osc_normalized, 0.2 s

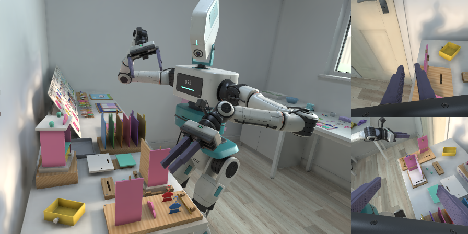R 346 -81 1178, 23 73 -64, 77 -54 -35, 128. L 546 423 971, 84 7 -54, 8 -100 0, 24. Base. Camera 920 912 1305, -59 -76 -29, -80 59 9

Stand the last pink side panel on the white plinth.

[0.000, 0.000, 0.000, 0.000, 0.000, 0.000, -1.00, 0.097, -0.032, 0.042, 0.011, -0.106, -0.050, 0.62, 0.002, 0.000, 0.000]
